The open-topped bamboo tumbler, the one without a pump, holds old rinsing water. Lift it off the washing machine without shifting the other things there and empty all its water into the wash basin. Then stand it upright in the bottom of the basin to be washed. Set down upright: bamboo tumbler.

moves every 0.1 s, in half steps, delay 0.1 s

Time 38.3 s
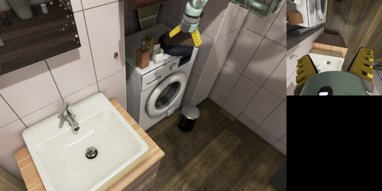C549 R553613433494600499585504448087e597561439

hold
R500504500
R500512500e500514500
R500526500e500528500
R500540500e500540500
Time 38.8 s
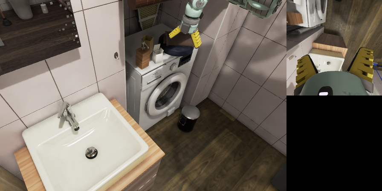C549 R553615433494600499585505448087e597562439

R500552500e499546499
R500552500e499546499
R500548500e500544500
R500546500e500544500
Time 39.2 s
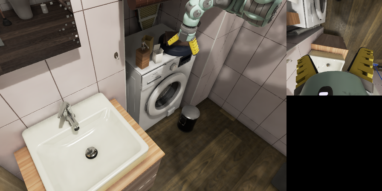C549 R553625433494600499585505448087e597571439

R500544500e500544500
R500542500e500544500
R500542500e500544500
R501544499e500544500
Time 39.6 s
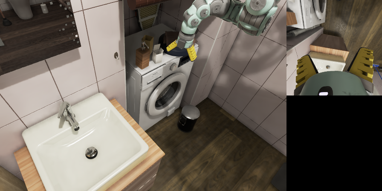C549 R553634433494600499585505448087e597579439

R500542500e500544500
R500544500e500544500
R500544500e500544500
R500544500e500544500
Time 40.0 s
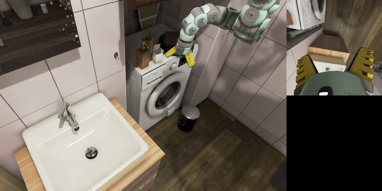C549 R553643433494600499585505448087e597588439

R500540500e500544500
R500534500e500540503
R500522500e500528503
hold
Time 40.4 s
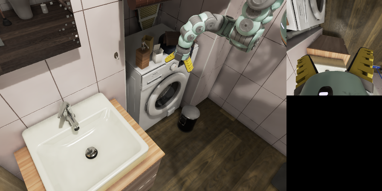C549 R553650432494600499585505448087e597597439

hold
hold
hold
hold
hold
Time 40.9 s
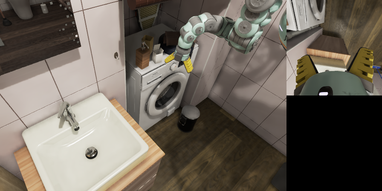C549 R553651433494600499585505448087e597598439

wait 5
R497498509499500501500
R494496517496498504500e501510504
R486494531492498509500e504518507
R479492544487496513500e499526513
R471494567486492517500e494522523
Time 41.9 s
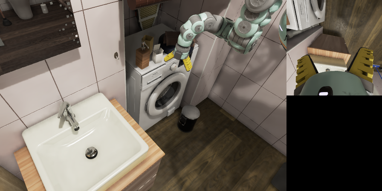C549 R552650436491600496586506449087e597600440

R467498582489488520500
R461506596497484523500
R460508603510480524500
R465510601521478521500
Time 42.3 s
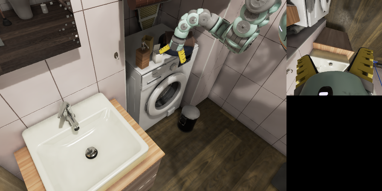C549 R545649451479597487588513455087e595603446

R474510595528478517500e479510513
R479506589533476513500
R485504584534476508500
R491500578535476504500
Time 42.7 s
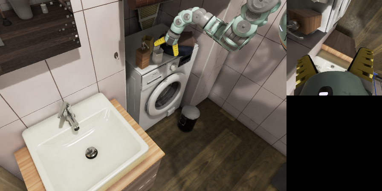C549 R539651470468595498591530472087e590605449

R493498575537476503500
R495496571535476498500
R496496566535476496500
R496496561534476491500
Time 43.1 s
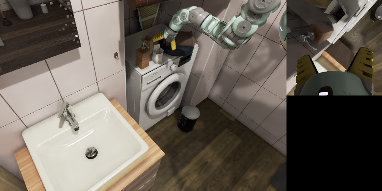C549 R538651485466593514594535495087e587604451

R498498557532474490500
R496498555531474489500
R497498554531474489500
R497498554531472489500
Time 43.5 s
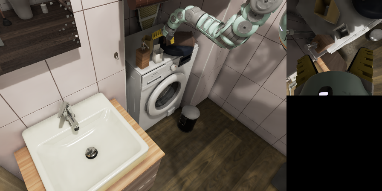C549 R537651496468591527594528519087e582603452

R496496552530470490500
R495498554528468491500
R495498554525466494500
R496498552524466496500
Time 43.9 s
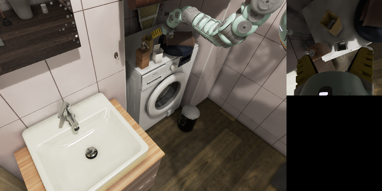C549 R536651507468587538590515541087e577604453

R497496551523466497500
R496496547520464500500
R497496545517462503500
R500494540516462504500
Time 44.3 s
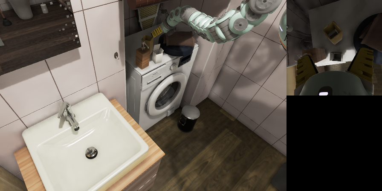C549 R535651517460582541577506563087e574603458

R503496534514466506500
R503494525511474506500
R500492517507482504500
R499496507504490501500
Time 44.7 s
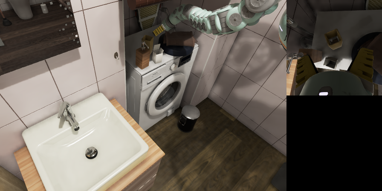C549 R536650524448577538561501579087e575601465

hold
R500500500
hold
hold
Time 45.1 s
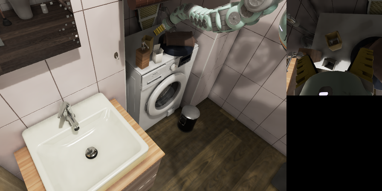C549 R536650525446576538557500582087e576600467

R500498500
hold
Re501506499
Re501510499
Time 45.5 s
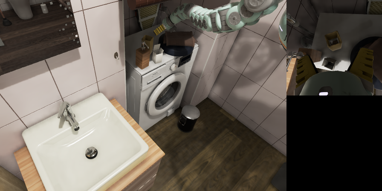C549 R536650525446576538557500582087e576600467

R500500500e501514499
Re501514499
Re504518499
Re506520500
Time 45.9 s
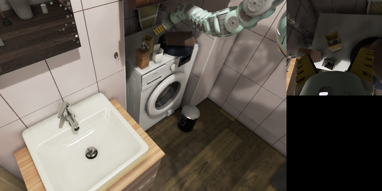C549 R536650525446576538557500582087e576604466

Re506522500
R500498503e504522501
Re504522501
Re504522501
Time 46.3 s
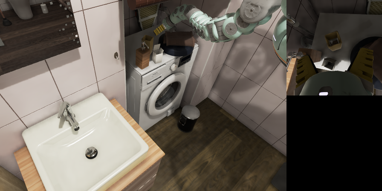C549 R536650525446576538558500582087e577608466

Re504522501
Re503524503
R501500501e504524504
Re503524506
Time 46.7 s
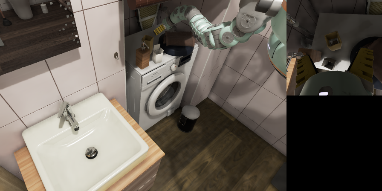C549 R536650525446576537557500582087e578613466

Re503522506
Re503522506
Re500522506
Re500522506
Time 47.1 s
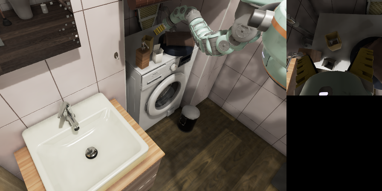C549 R536650525446576538557500582087e579616467

Re499522507
Re499520507
Re499520507
Re496518507
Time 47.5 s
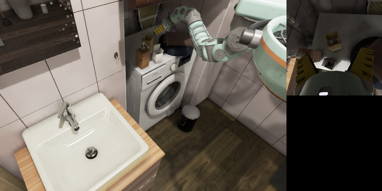C549 R536650525446575538557500582087e579622468

R499500501e496518507
Re496516507
Re496514507
Re496512504
